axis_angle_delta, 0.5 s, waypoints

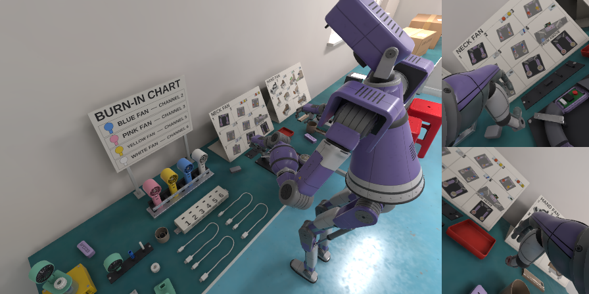R 400 -257 113, 38 -7 -92, 92 7 38, 42, tips 15 18 125, 24 75 125, 6 75 125, -10 40 67. L 446 118 78, 25 -1 -97, -96 13 -25, 27, tips 16 -18 107, 16 -77 108, 7 -43 74, -10 -40 66. Base. Camera -98 878 899, 56 -51 -65, -70 -71 -5

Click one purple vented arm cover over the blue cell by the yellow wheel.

right position: 0.0 0.0 0.0; gripper: 4.2; thumb: 0.0 0.0 0.0; index: 0.0 0.0 0.0; middle: 0.0 0.0 0.0; ring: 0.0 0.0 0.0
left position: 2.4 6.4 1.0; rotation: 0.02 -0.99 -0.11 9.7; thumb: 0.0 0.1 -0.1; index: 0.0 0.0 0.0; middle: 0.0 0.0 0.0; ring: 0.0 -0.1 -0.1
base: 0.0 0.0 0.0
